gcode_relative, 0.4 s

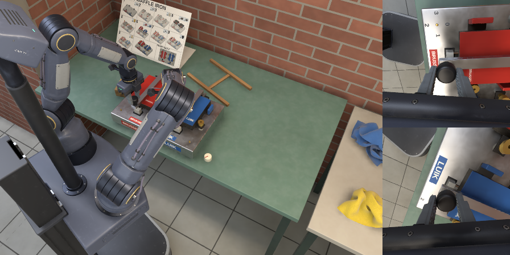R 440 -29 995, 0 0 -100, 67 74 0, 34. L 378 173 996, 0 0 -100, 99 17 0, 33. Base. Camera -118 -755 2096, 41 46 -79, 74 -68 -1

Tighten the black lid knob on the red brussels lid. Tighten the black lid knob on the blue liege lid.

T1 G91 G1 X-0.1 Y0.1 Z-0.2 A0.2 B-0.1 C-50.3 S0.5
T2 G91 G1 X0.3 Y-0.4 Z-0.1 A0.2 B0.1 C-50.3 S0.4
